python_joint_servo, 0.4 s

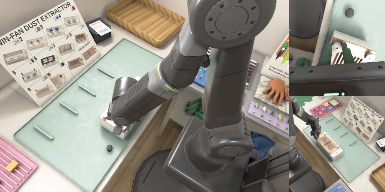R joints -27 33 119 0 28 -87, 376 87 94, 0 0 -100, 91 41 0, 24. Torso joints 470. Base. Camera 205 380 790, 21 -54 -82, -85 -51 12
arm.servo_j([-0.470, 0.573, 2.071, -0.008, 0.496, -1.516])
arm.gripper.move(0.024)
torso.move(0.470)
base.move(0.000, 0.000, 0.000)

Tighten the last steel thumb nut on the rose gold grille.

arm.servo_j([-0.468, 0.573, 2.068, -0.006, 0.502, -0.631])
arm.gripper.move(0.009)
